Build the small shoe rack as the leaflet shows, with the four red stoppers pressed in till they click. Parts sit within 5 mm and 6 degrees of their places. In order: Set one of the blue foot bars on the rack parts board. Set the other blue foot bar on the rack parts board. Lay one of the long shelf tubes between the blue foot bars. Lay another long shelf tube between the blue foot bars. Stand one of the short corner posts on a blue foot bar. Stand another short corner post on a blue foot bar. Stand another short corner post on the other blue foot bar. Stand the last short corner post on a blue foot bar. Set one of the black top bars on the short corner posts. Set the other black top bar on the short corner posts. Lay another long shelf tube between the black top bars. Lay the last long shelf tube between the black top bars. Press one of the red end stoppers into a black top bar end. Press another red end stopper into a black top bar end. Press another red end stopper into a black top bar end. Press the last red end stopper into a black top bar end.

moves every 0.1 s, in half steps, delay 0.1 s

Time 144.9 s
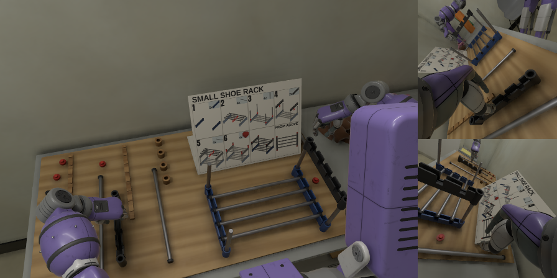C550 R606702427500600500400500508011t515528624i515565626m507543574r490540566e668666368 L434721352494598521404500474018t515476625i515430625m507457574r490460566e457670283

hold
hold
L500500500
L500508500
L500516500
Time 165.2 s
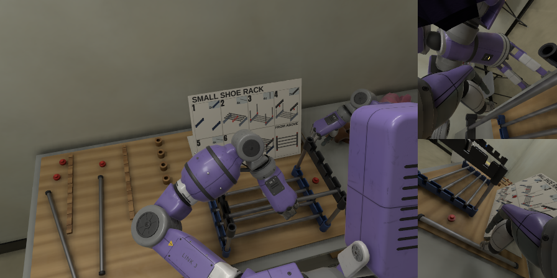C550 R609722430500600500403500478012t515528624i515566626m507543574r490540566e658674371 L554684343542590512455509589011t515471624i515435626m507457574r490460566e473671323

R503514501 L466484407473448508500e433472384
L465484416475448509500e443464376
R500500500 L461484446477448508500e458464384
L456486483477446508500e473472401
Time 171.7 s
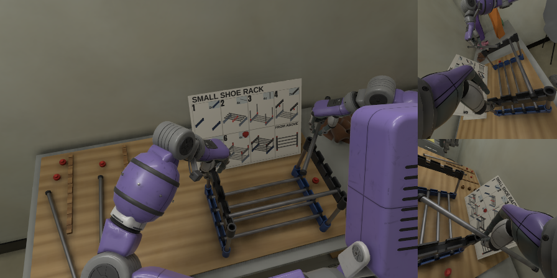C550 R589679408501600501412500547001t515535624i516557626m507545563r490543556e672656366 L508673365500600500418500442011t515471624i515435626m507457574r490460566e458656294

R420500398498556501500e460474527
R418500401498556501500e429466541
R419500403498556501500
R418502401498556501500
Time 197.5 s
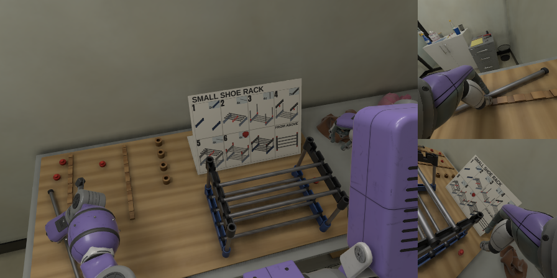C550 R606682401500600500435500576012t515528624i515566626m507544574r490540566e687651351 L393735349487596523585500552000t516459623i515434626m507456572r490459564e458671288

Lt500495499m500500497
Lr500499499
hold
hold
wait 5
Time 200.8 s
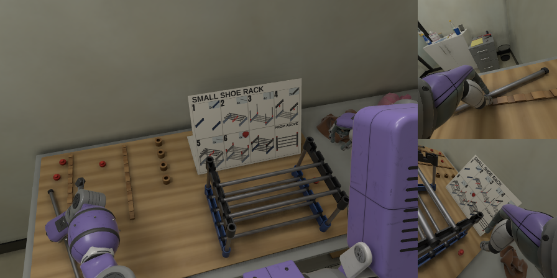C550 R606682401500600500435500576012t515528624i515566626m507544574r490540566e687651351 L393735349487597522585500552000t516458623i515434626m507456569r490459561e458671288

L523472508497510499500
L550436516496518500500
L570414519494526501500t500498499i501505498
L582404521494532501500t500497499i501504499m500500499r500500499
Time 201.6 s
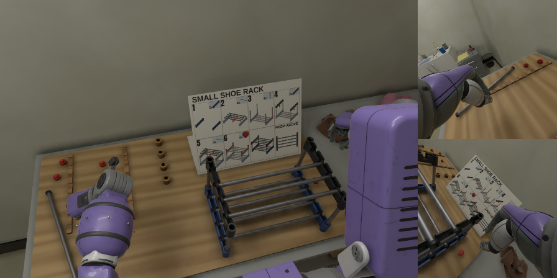C550 R606682402500600500435500576012t515528624i515566626m507544574r490540566e687651351 L419707356493598520598503520000t515457624i516441625m506457574r490460566e456662276

L593412524495538498500i500504500
L593416524495538498500i500505500
L593418528496538497500i500506500
L595434539496538497500
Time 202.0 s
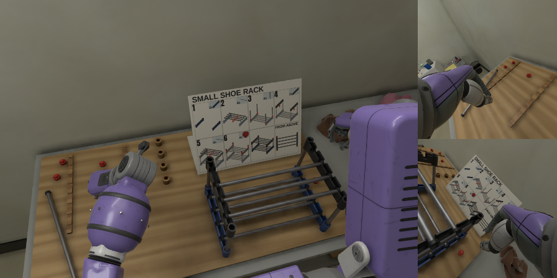C550 R606682402500600500435500576012t515528624i515566626m507544574r490540566e687651351 L439689361499598517600503492000t515458624i516444626m506457575r490460566e456658277

L601450549496538497500t501492498i502509497m500500498r500500499
L602474560496538497500t501494498i501505498m501500497r500500497e507494567
L603490571498538497500m501500497e511494569
L603498575500536496500m500500497r500500497
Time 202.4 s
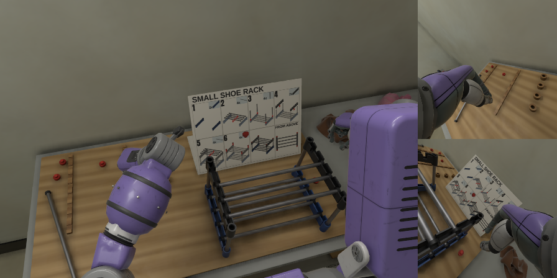C550 R606683402500600500435500576012t515528624i515566626m507544574r490540566e687651351 L460680372504599514594501466000t515457624i517446626m506456572r490460564e457657287

L606500576500538496500m500500497r500500497
L607504573500538496500m500500497r500499498
L608500571501538497500e526502572
L611500555503538496500i501504499r500499499e530498566
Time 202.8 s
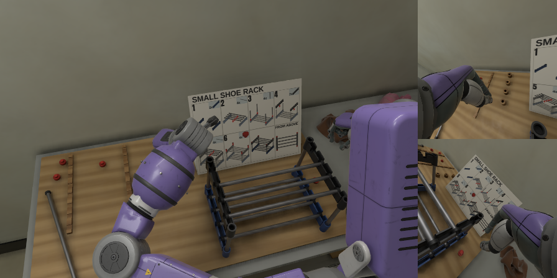C550 R606682402500600500435500576012t515528624i515566626m507544574r490540566e687650351 L483680388511599512581498441000t515457624i516446626m506456569r490459561e461658304

L614500537503536496500t501496499e528502555
L620500514504536495500e523504542
L624502497503536494500e520508537
L627500489503538494500t500496498e527504540
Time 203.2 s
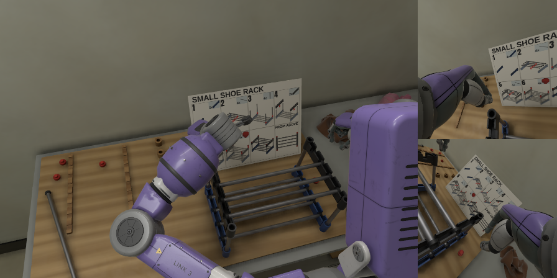C550 R606683402500600500435500576012t515528624i515566626m507544574r490540566e687651351 L508680394516598510562498422000t515457624i517446626m506456568r490458560e467658316

L629500486504538495500e530504543
L626502485504536495500e533504543
L619506487503534494500e536510544
L602510489504530495500e532510537
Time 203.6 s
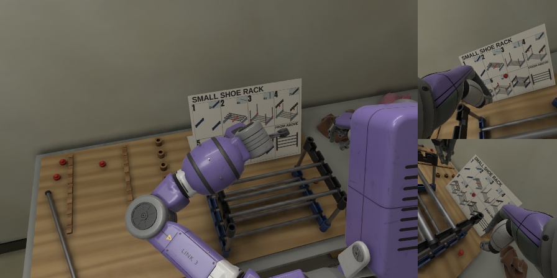C550 R606682402500600500435500576012t515528624i515566626m507544574r490540566e687651351 L535680391521597508539499408000t515457624i517446626m506456568r490458560e473659325

L575518491503522496500i500503499
L543520495501512497500
L519518497501506497500
L506512499
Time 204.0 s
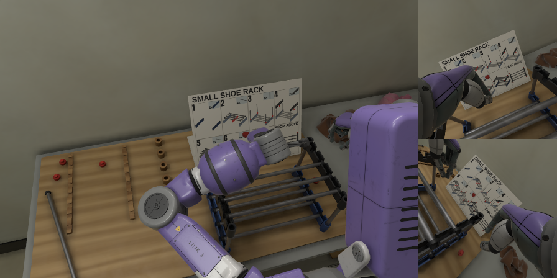C550 R606682402500600500435500576012t515528624i515566626m507544574r490540566e687651351 L549683390524597506526500404000t515457624i517446626m506456568r490458560e479661331

Lt501497499
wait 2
Lt500498499i500502499r500500501
Lt500506500i500495500m500500503r500501503
Lt500514500i499487500m500500505r500501505
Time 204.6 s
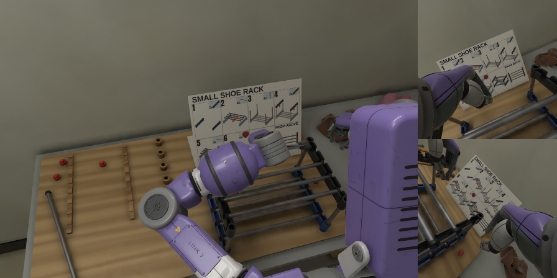C550 R606682402500600500435500576012t515528624i515566626m507544574r490540566e687651351 L549684389525597506526500403000t515458624i516446626m506456568r490458560e478662331

Lt500515500i499487500m500500502
Lm500500502r500500503
Li499496500m500500502
hold
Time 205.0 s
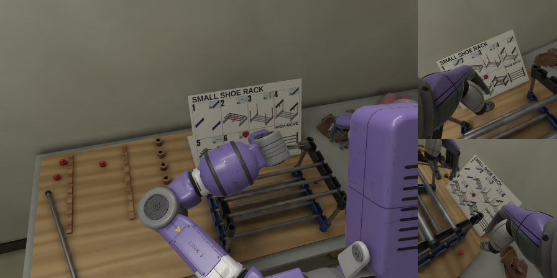C550 R606682402500600500435500576012t515528624i515566626m507544574r490540566e687651351 L549684389525597506526500403012t515472624i516433626m507456572r490459566e478662331

hold
R500492500 L498494501500498500500t500500501
R500476500 L497482499498494501500
R500454500 L483472494497486504500t500499500
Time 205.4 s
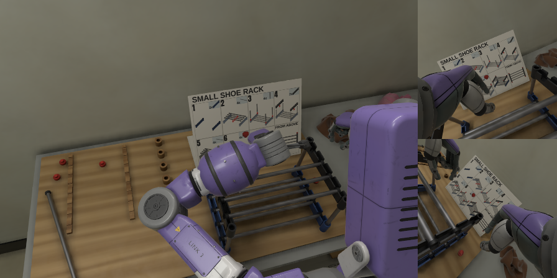C550 R606681402500600500435500576012t515528624i515566626m507544574r490540566e687651351 L549684390525597507527500404015t515474624i515432626m507457574r490459566e478662331

R500430500 L463466486497478504500t500499500
R499426498e489472509 L434470480497472504500
R497440499e487474510 L407480472496466505500
R497466499e490486508 L392492466494464506500
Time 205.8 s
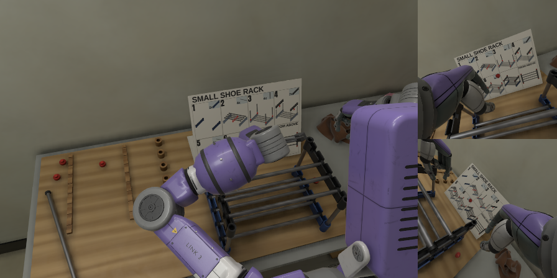C550 R606668402500600500435500576012t515528624i515566626m507544574r490540566e685647353 L538677386521597509543499410014t515473624i515432626m507457574r490459566e477658329

R500488500e495492503 L387498465496464505500
L382502465496464505500
L384504464496464505500
R500500500 L384510464497462504500e462498423
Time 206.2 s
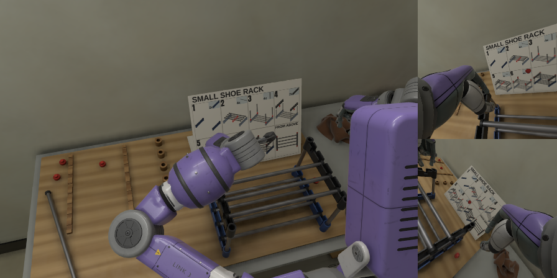C550 R606665402500600500435500576012t515528624i515566626m507544574r490540566e684644353 L514677379516598511565498424014t515473624i515432626m507457574r490459566e466657315

L387520465497464504500e469500423
L387532465497462504500e473504423
L392540466497464504500
L389546465500462504500
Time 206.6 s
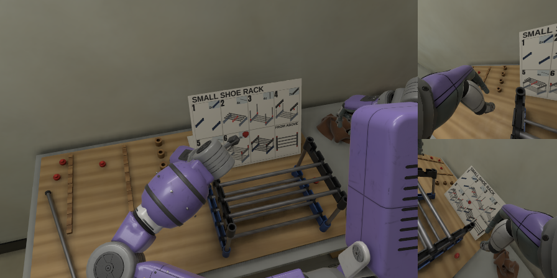C550 R606665402500600500435500576012t515528624i515566626m507544574r490540566e684644353 L490682371510599513584498445014t515473624i515432626m507457574r490459566e459657299

L390544467500462504500
L392544466500464504500
L389548465502464503500
L389548465502462503500
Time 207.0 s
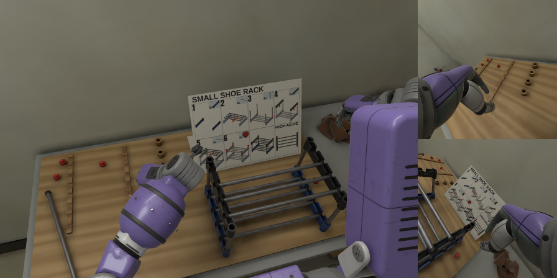C550 R606665402500600500435500576012t515528624i515566626m507544574r490540566e684644353 L466692364504599515595500469014t515473624i515432626m507457574r490459566e456659284

L390546467502462503500
L393544468504464503500
L391546464505462502500
L391546464505462502500
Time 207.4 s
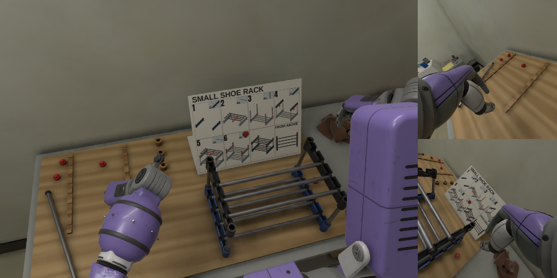C550 R606665402500600500435500576012t515528624i515566626m507544574r490540566e684644353 L443701357499599517600502496014t515473624i515432626m507457574r490459566e456660274

L392546466504464503500
L390546467504464503500
L393544468505464502500
L390546467507462501500
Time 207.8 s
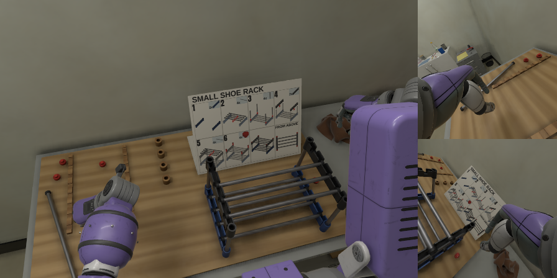C550 R606665402500600500435500576012t515528624i515566626m507544574r490540566e684644353 L422710351494598519598502520014t515473624i515432626m507457574r490459566e456661271

L396546469507464501500e499508523
L405548473507468501500
L422544479506474503500
L448540485504482503500
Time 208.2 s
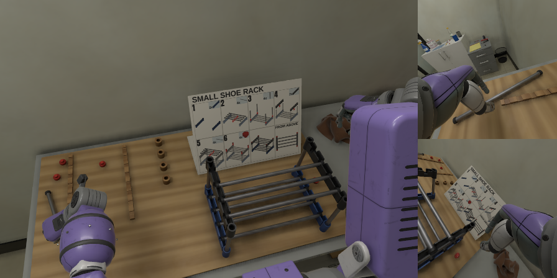C550 R606665402500600500435500576012t515528624i515566626m507544574r490540566e684644353 L398721343489597521589500546014t515473624i515432626m507457574r490459566e456663275

L473528492
L493516499
L498506501501498502500
L501502502
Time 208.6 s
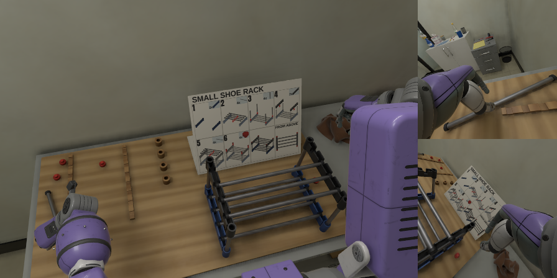C550 R606665402500600500435500576012t515528624i515566626m507544574r490540566e684644353 L392726341486597522586501551014t515473624i515432626m507457574r490459566e456665279

L501500502500500500500
hold
hold
L500510500
L500522500
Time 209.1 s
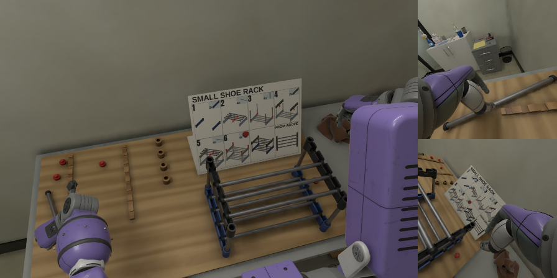C550 R606665402500600500435500576012t515528624i515566626m507544574r490540566e684644353 L392726342486597522585501552014t515473624i515432626m507457574r490459566e456666279

L500534500499500498500
L500538500
L499534498
L495526496
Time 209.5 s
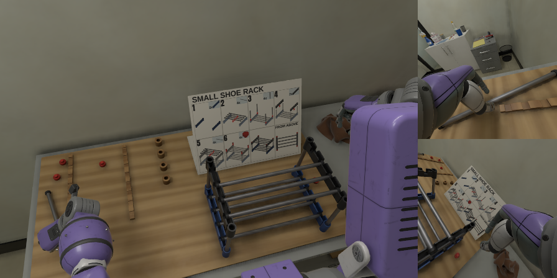C550 R606665402500600500435500576012t515528624i515566626m507544574r490540566e684644353 L392732342487597521586500552014t515473624i515432626m507457574r490459566e457668280

L491516496
L487510493
L485504494
L485502497
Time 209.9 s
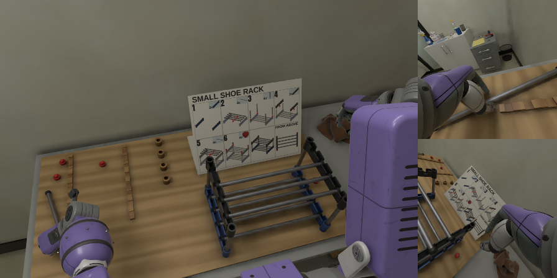C550 R606665402500600500435500576012t515528624i515566626m507544574r490540566e684644353 L390736341487597522586500552014t515473624i515432626m507457574r490459566e457669281

L486502508
L487500514
L489500517
L491500517
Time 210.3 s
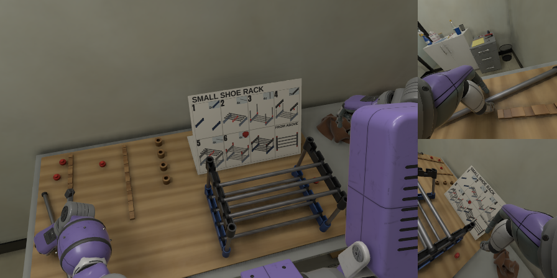C550 R606665402500600500435500576012t515528624i515566626m507544574r490540566e684644353 L387737342487597522586500552014t515473624i515432626m507457574r490459566e458671285

L492502514
L493500508
hold
hold
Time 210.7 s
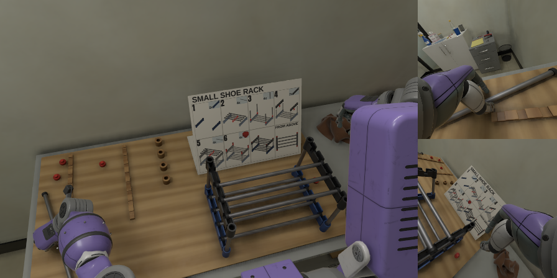C550 R606665402500600500435500576012t515528624i515566626m507544574r490540566e684644353 L386737344487597521585500552014t515473624i515432626m507457574r490459566e459672289

L500500500
hold
hold
hold
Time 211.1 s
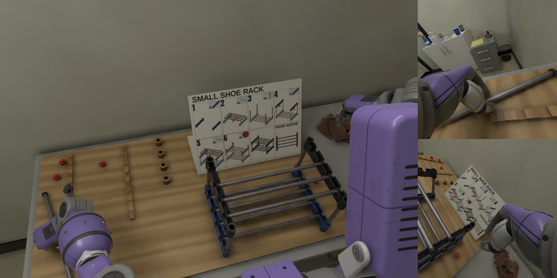C550 R606665402500600500435500576012t515528624i515566626m507544574r490540566e684644353 L385737345487597522585500552014t515473624i515432626m507457574r490459566e459672289

Lt500496500i500504500
Lt500495500
Lt500495500i500505500
L500500500502500499500t500495500i501505500
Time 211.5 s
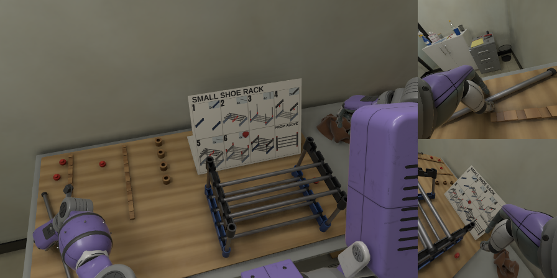C550 R606665402500600500435500576012t515528624i515566626m507544574r490540566e684644353 L386737345487597522585500552010t515470624i515435626m507457574r490459566e459672289

Lt500496500i501505500
Lt500496500i501505500
Lt500495500i500505500
Lt500498499i500503499
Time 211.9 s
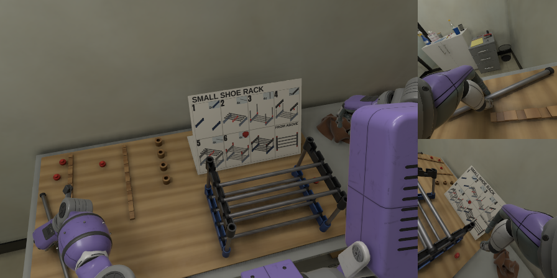C550 R606665402500600500435500576012t515528624i515566626m507544574r490540566e684644353 L386737345487597522585499552002t515465625i516440626m507457574r490459566e458672289

Lt501492497i502510496m500500498r500500498
Lt502486494i503516493m500500497r500500497
L500498500t502483494i503517494m500500497r500500497
L500492500i502516494m500500497r500500497
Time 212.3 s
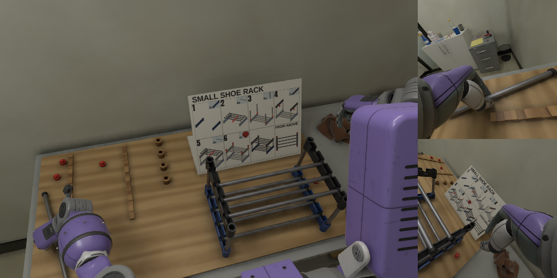C550 R606665402500600500435500576012t515528624i515566626m507544574r490540566e684644353 L386737345487597522585499552001t515465624i517442625m507456572r490459565e458672289

L503482501500502500500m500500497r500500497
L513466502498504501500m500500497r500500497
L527450508497510502500m500500497r500500497
L549436514496518500500
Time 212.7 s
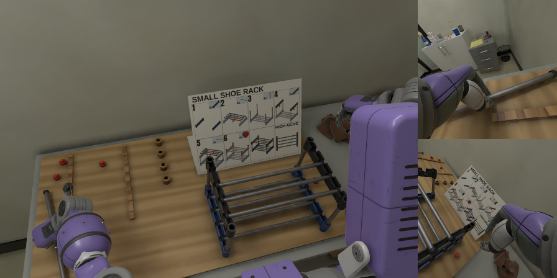C550 R606665402500600500435500576012t515528624i515566626m507544574r490540566e684644353 L387733345487597522586500551000t515464624i516442625m507456568r490459561e458670287

L569424521496526500500m500500497r500499497
L584418524495532498500
L590416526493534499500m500500497r500499498
L592414527493536499500
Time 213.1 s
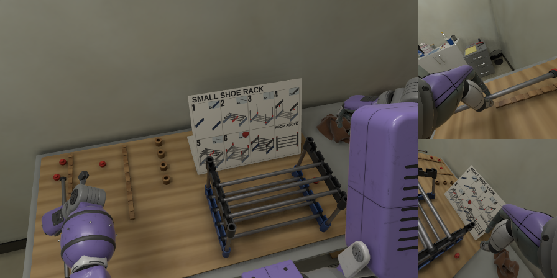C550 R606665402500600500435500576012t515528624i515566626m507544574r490540566e684644353 L400718349490597521593502535000t515464624i516442625m507456565r490458557e456664277

L591418525495534498500m500499498r500499499
L592416527496534497500
L592418527494534497500
L592416527494536497500e498484508
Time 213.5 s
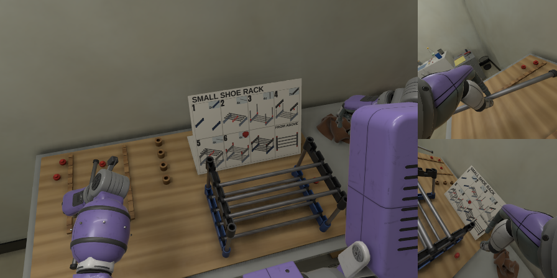C550 R606665402500600500435500576012t515528624i515566626m507544574r490540566e684644353 L419701354494598519599504511001t515464624i516442625m507455563r490457556e456659272

L593420531495536496500e498482517
L593430535496536497500
L596446545498536497500
L600468557498536497500
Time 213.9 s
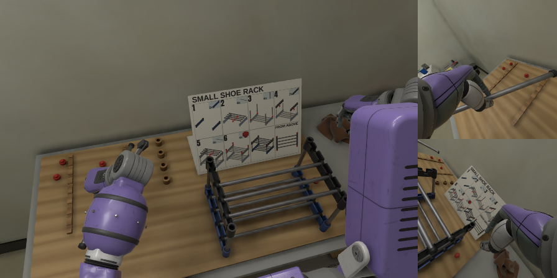C550 R606665401500600500435500576012t515528624i515566626m507544574r490540566e684644353 L439684360500599516599503485001t515464624i516442625m507455563r490457556e456656275

L600484566498536497500
L602496572498534497500
L602500574498534497500e514502579
L602500574501534497500e518500577
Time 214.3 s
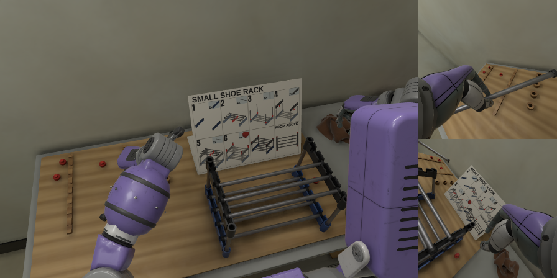C550 R606665402500600500435500576012t515528624i515566626m507544574r490540566e684644353 L461680373506599514592500460001t515464624i516442625m507455563r490457556e457657289

L604500573501536497500e521498575
L603500566500534496500
L606498555503534496500
L613502538503536496500
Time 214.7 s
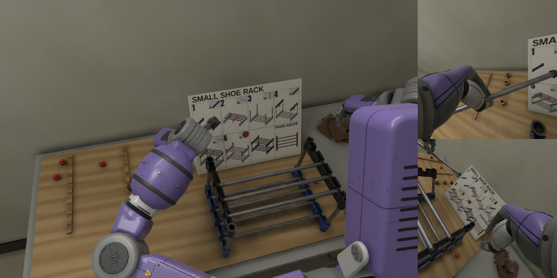C550 R606665402500600500435500576012t515528624i515566626m507544574r490540566e684645354 L483680388511599511579498439001t515464624i516442625m507455563r490457556e461657305

L617500517504536495500
L620500502504534495500e519500535
L624500493503534496500
L625500490503534496500
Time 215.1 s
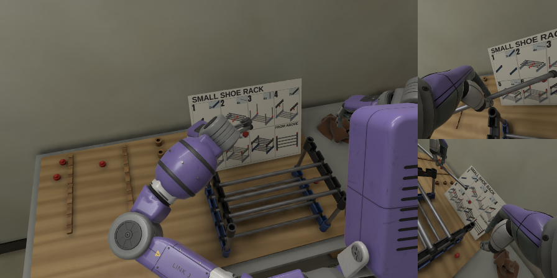C550 R606665402500600500435500576012t515528624i515566626m507544574r490540566e684645354 L508680393516598510561498421001t515464624i516442625m507455563r490457556e467658316

L622502489503534494500
L620502490503534494500
L612506491504530495500t504483494e535504542
L592514493504524495500e530506534
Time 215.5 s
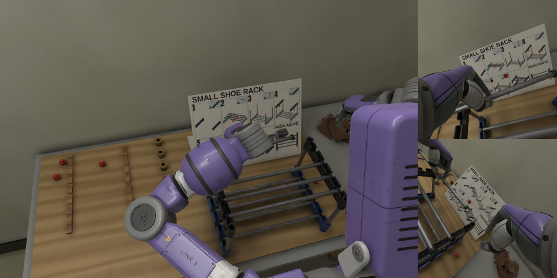C550 R606665402500600500435500576012t515528624i515566626m507544574r490540566e684644353 L534680391521597508539499408001t515464624i516442625m507455563r490457556e474659326

L563518495503518496500
L530520497501510497500
L512514498
L502508499
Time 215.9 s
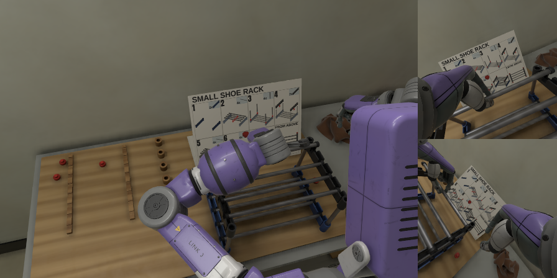C550 R606665402500600500435500576012t515528624i515566626m507544574r490540566e684644353 L549683390524597506526500403001t516464624i516442625m507455563r490457556e478661331

hold
hold
hold
Lt502483494r500502501
